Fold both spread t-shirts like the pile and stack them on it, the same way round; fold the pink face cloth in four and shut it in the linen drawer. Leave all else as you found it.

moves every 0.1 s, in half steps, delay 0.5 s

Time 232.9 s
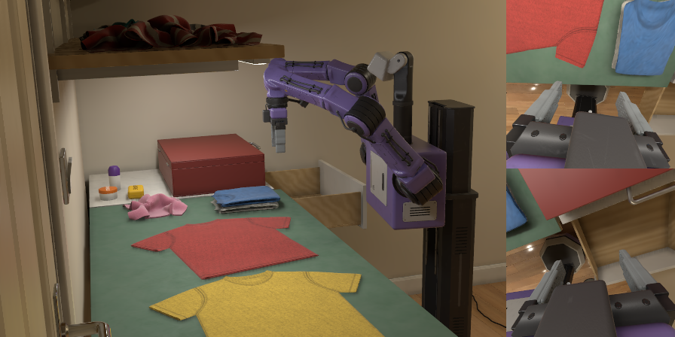C513 R522599866500600500491500600094e592552820 L517598751500600500490500600094e575566696

hold
R500496500 L500496500
R500486500e500486500 L500486500e500486500
R500472500e500472500 L500472500e500472500
R500456500e500456500 L500456500e500456500
R502442500e502448502 L502442500e502446502
R500434500e502444502 L500434500e502444502
R500432500e502442502 L500432500e500442502
R500436500e500440500 L500436500e500440500
R500438500e500440500 L500438500e500440500
R500440500e500440500 L500440500e500440500
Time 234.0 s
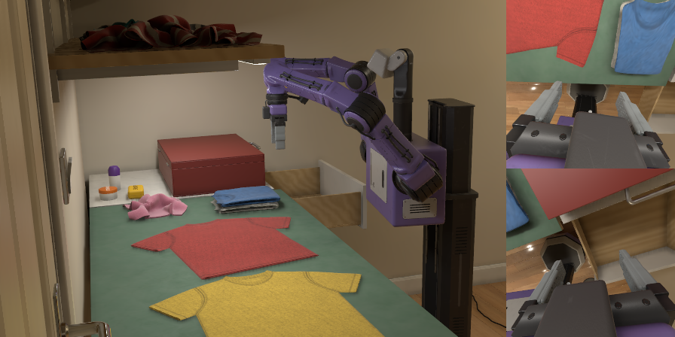C513 R522596866500600500491500600094e592548820 L517594752500600500490500600094e576562696

R500440500e500440500 L500438500e500440500
R500438500e500440500 L500438500e500440500
R500440500e500440500 L500440500e500440500
R500440500e500440500 L500440500e500440500
R500440500e500440500 L500442500e502440500
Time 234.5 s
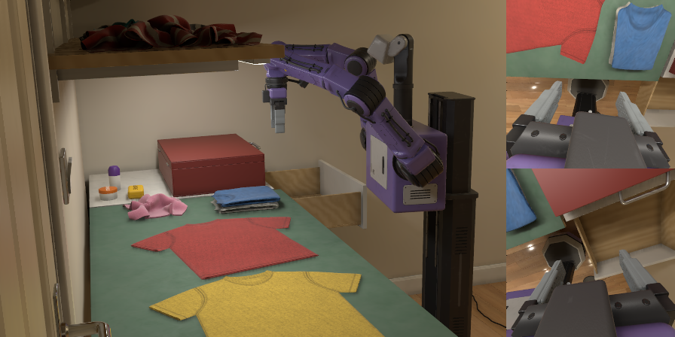C513 R522583866500600500491500600094e592536820 L517582752500600500490500600094e576550696

R500444500e500442500 L500444500e502440500
R500452500e501444496 L500452500e501444496
R502468500e501456496 L500466498e499458494
hold
hold
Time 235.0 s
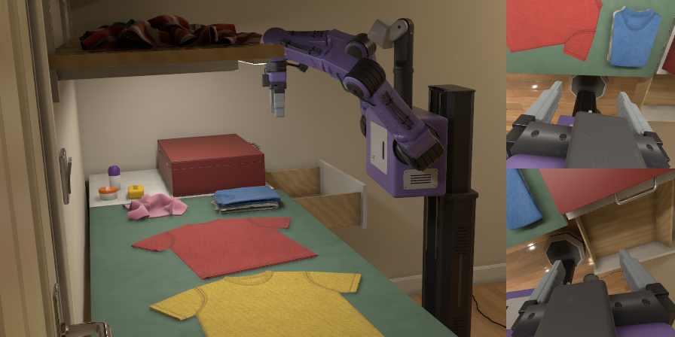C513 R522571866500600500491500600094e592524820 L517569752500600500490500600094e575538696

L500498500
R500498500
hold
hold
hold
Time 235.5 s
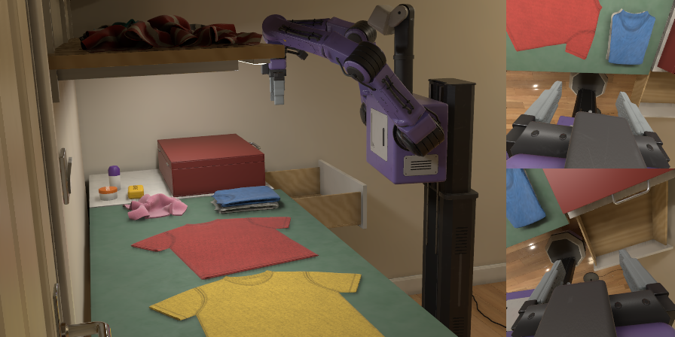C513 R522562866500600500491500600094e592514820 L517561751500600500490500600094e575528695

hold
L496500499500500502500
L490500499499500506500
L482502498499498510500
L473502494496498516500
L463504493495496520500e506494501
L451502491494498527500e508492501
L441502492496496532500e510492501
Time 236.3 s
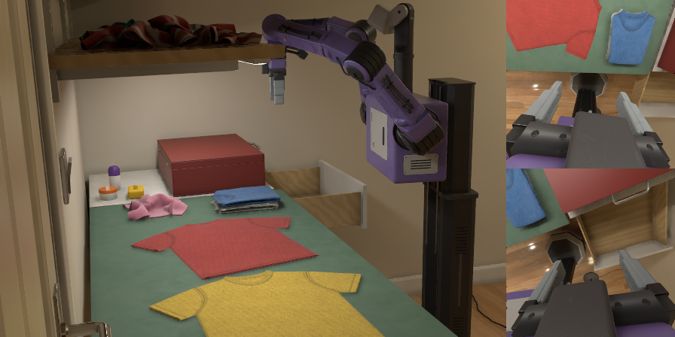C513 R522562866500600500491500600094e592514820 L516561751499600500490500600094e575528695

L433498491495498538500e508494499
L424494492496498544500e508494499
L416488494497498548500e510494497
L411480498499500552500e512492498
L409472501502502557500e512492498
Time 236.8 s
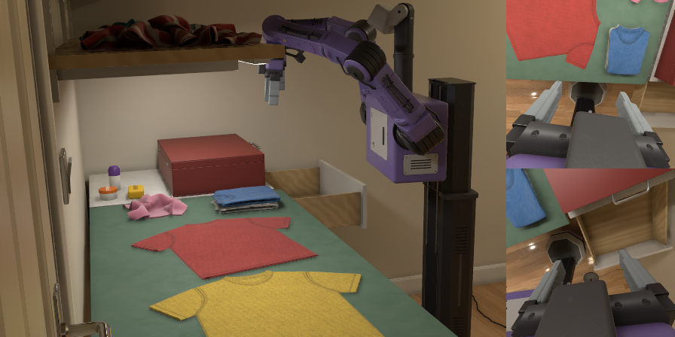C513 R522562866500600500491500600094e592514820 L511561750489599498489501599094e576528696

L408464509504504559500e513492496
L409456516508508562500e515492496
L412446524509512564500e515490496
L419440533513518564500e517490496
L429434545517524565500e517490494
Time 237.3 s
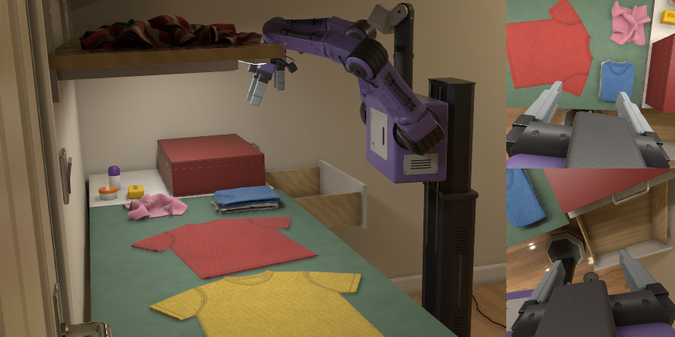C513 R522562866500600500491500600094e592514820 L496560749461592495487500599094e577527696

L442432553519530563500e519490495
L456430558520536559500e519490495
L467430562521540555500e519490497
L482434560519546553500e519490497
L492442555515550549500e519490497
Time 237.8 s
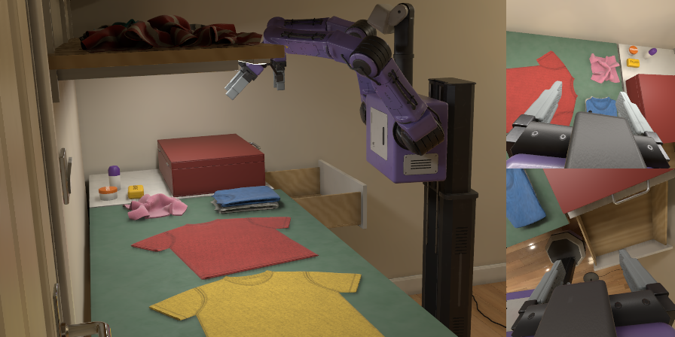C513 R522562866500600500491500600094e592514820 L478552752427569501494492600094e580525696

L504452543510552544500e519488497
L510468528503554537500e518488499
L515488510496554530500
L518514488489552519500
L517540462483548506500e517488510
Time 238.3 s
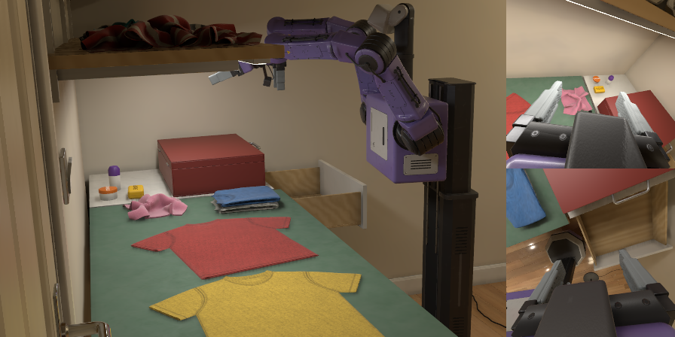C513 R522562866500600500491500600094e592514820 L468539763410534528523482596094e583523696

L518568432479542491500e517486523
L520592400475532474500e516484530
L522606368472520458500e515484538
L532608339470508443500e514484544
L544598316467494435500e513486548
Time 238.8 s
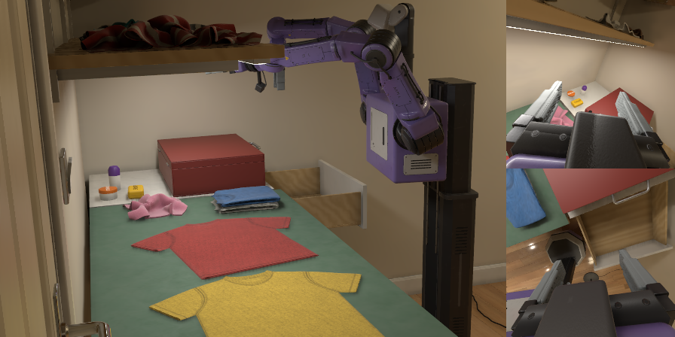C513 R522562866500600500491500600094e592514820 L469533769420512559558490581094e586521695

L562580301465482431500e515486551
L579558295464472428500e515488551
L595536293465464429500e515488549
L611516299465456431500e516490547
L624494307467452435500e516492545
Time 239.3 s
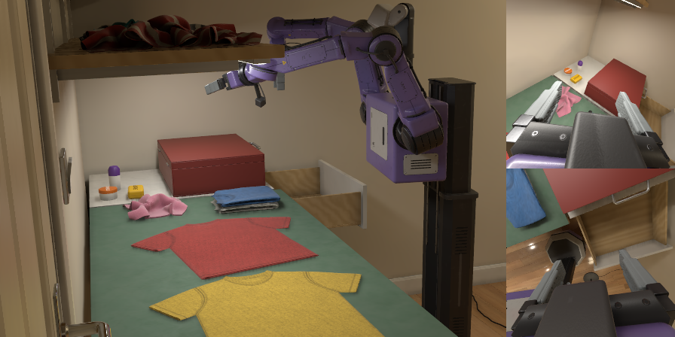C513 R522562866500600500491500600094e592514820 L473550749438534571573490568094e590518700

L632478322466448441500e516494543
L637464339469446445500e517494541
L639454358470446451500e517496537
L638448378474446456500e516496532
L631446397475448462500e514498530
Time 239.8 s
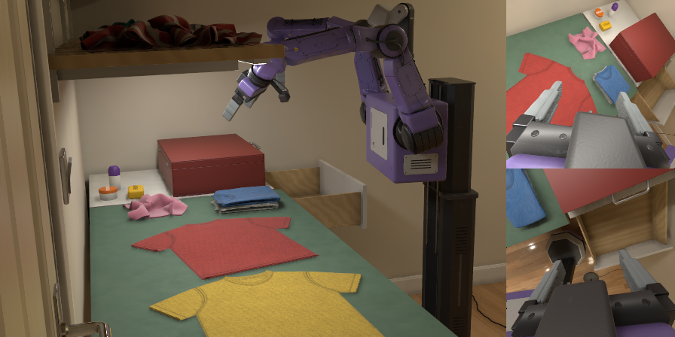C513 R522562866500600500491500600094e592514820 L491561705456577546547476585094e594515711

L621446416478452467500e512498528
L608450434482458473500e509500523
L592456448485464478500e507500519
L576464462486472482500e506500515
L556472473490478486500e505500511
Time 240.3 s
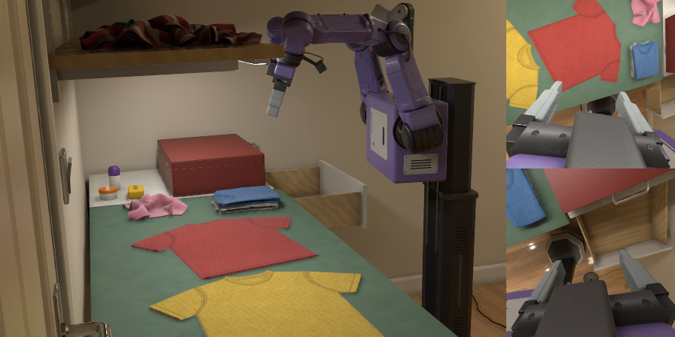C513 R522562866500600500491500600094e592514820 L518554676475595516506485599094e598514718

L534482485493486491500e503500506
L517490492e499500504
L506496497
hold
hold
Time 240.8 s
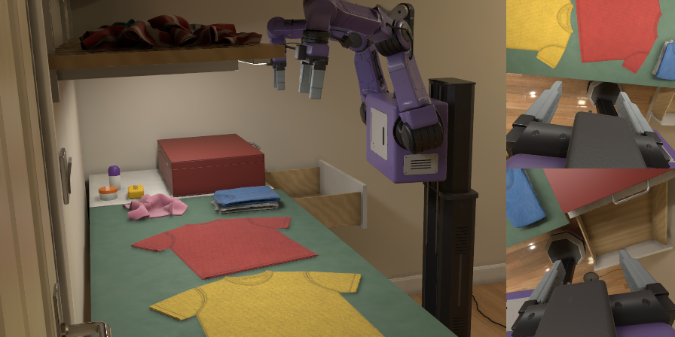C513 R522562866500600500491500600094e592514820 L537546664488599501480496598094e599514721

hold
L498504502
L493514505503502496500
L484530512507502493500e491502489
L477550521512504488500e487502478
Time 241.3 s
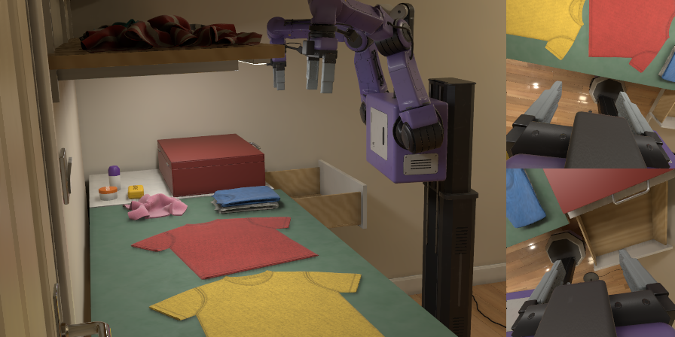C513 R522562866500600500491500600094e592514820 L541543662492600498474500597094e600514722

L468570530517506482500e484502471
L464586541519510476500e476504466
L460600555522512473500e471506460
L460612571524514469500e468510453
L466622586527518465500e465514447
L479630596530522460500e464518437
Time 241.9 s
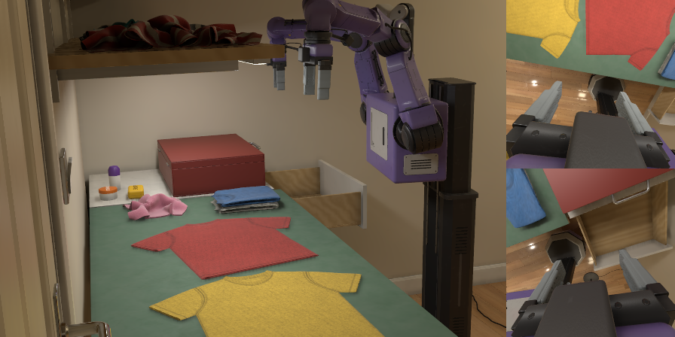C513 R522562866500600500491500600094e592514820 L538550665498600503476497597094e598514720

L502636603533528454500e464522424
L532638605537538451500e465528406
L562634604542548447500e471536389
L589620599543560449500e475546373
L602598593545570456500e482558364
